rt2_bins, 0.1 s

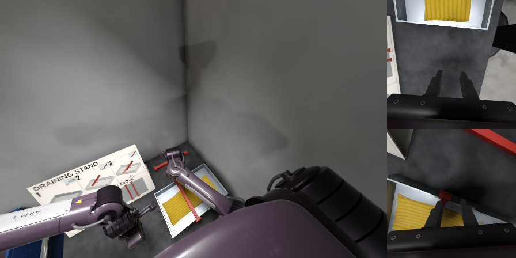R 457 -127 934, 0 0 -100, 52 -86 0, 34. L 298 106 982, 0 0 -100, -100 -6 0, 34. Base. Camera 126 -40 1644, 61 -35 -71, -50 -87 0

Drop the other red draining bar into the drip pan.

0 136 127 127 127 127 142 177 128 128 128 128 128 128 177 128 128 128
